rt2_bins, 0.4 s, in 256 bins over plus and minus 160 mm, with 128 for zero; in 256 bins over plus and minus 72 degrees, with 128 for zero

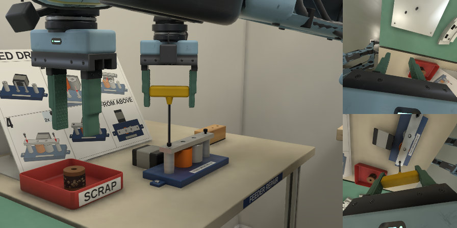R 481 88 167, 0 1 -100, -87 -49 0, 79. L 434 390 180, 1 0 -100, 100 -6 1, 50. Base. Camera 55 748 289, 53 -83 -19, -84 -54 0

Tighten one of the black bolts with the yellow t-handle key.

0 128 128 134 128 129 126 94 128 128 128 128 128 128 138 128 128 128
